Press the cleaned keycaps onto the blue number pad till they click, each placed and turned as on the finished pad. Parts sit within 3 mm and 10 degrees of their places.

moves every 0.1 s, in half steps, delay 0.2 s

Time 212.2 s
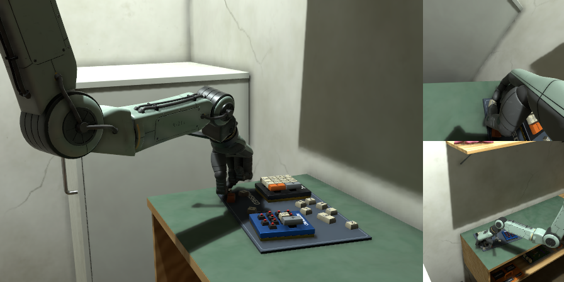C514 R511598521500600500540500592003t522540629i524571631m508552589r487548579e445535428

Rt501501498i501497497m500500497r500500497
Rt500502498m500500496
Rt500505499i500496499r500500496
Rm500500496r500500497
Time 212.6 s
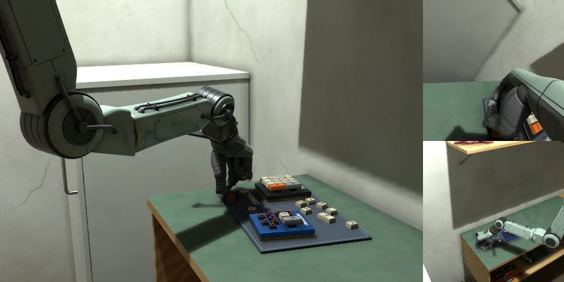C514 R511598521500600500540500592004t523538628i525570630m508552586r487549577e445535428

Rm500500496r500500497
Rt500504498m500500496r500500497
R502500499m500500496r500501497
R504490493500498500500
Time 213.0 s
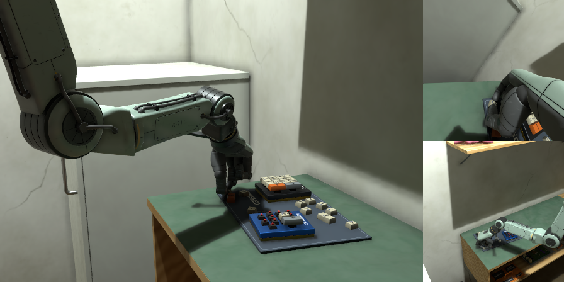C514 R511598521500600500540500592003t522539629i524570631m508552582r487549573e445535428

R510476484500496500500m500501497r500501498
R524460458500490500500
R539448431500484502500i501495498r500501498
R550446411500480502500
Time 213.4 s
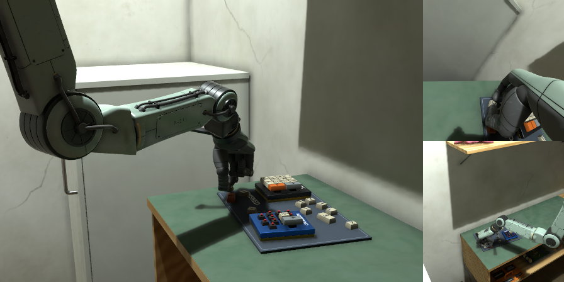C514 R514593516501600500536500593003t522539629i524570631m508553578r487550570e445536426

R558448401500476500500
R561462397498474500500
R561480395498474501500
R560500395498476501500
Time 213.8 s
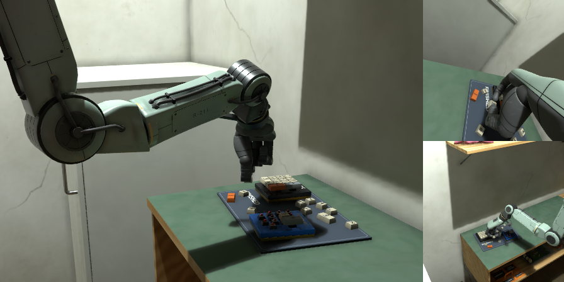C514 R525582495501600501519499598004t522539629i524570631m508553578r486551569e450535422

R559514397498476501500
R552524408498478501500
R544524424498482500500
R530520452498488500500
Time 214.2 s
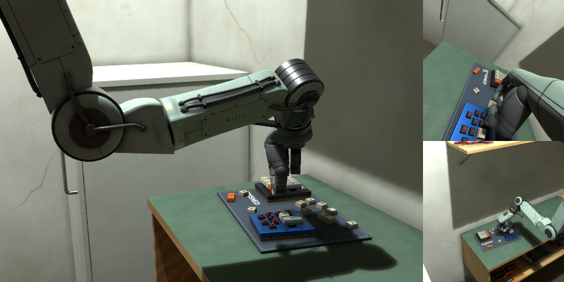C514 R537584473500600501501499600004t522539629i524570631m508553578r487551569e460533419

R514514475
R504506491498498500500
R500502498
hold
